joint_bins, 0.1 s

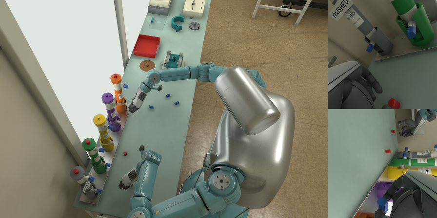R joints 58 32 -54 76 86 -47 -95, 630 -130 58, 62 12 -78, -18 98 1, 4, tips 18 34 106, 19 59 108, 7 45 62. L joints 76 45 -98 119 36 -104 132, 447 250 34, 0 0 -100, -58 -81 0, 15, tips 17 -26 107, 17 -68 108, 7 -43 74. Torso joints 258. Base. Camera 194 563 1254, 18 -52 -83, -93 -36 3

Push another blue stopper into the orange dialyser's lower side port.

126 129 128 131 124 134 131 0 128 128 128 128 128 128 128 128 128 128 128 128 128 128 128 128 38 128 128 128 128 128 128 128 128 128 128 128 128 128
